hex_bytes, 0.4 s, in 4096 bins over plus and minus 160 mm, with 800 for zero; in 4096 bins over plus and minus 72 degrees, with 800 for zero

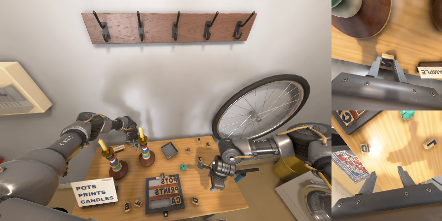R 251 705 217, 0 100 0, 16 0 99, 60. L -235 801 504, -2 99 10, -99 0 -14, 34. Base. Camera 827, 0 65 76, 100 0 0

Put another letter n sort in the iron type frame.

80080080080080080074F7FD8027BE800800800FEE800800800
